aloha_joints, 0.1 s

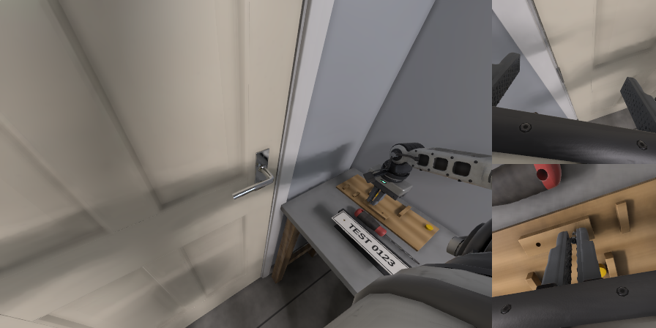R joints -23 79 -1 72 -92 64 -109, 281 -620 841, 0 0 -100, 100 -1 0, 8. L joints 97 134 -44 121 -51 79 -29, 222 445 1326, 83 -15 -54, -34 -90 -28, 110. Torso joints 484. Base. Head -26 41. Camera 116 -37 1365, 68 -33 -66, -44 -90 0
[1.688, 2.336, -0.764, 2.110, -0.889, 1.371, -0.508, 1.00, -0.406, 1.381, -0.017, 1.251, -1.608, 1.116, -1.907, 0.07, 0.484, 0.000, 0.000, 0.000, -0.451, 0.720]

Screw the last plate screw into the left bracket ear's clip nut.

[1.685, 2.334, -0.759, 2.107, -0.888, 1.373, -0.506, 1.00, -0.648, 1.429, 0.211, 1.316, -1.572, 1.120, -1.887, 0.00, 0.483, 0.000, 0.000, 0.000, -0.449, 0.719]
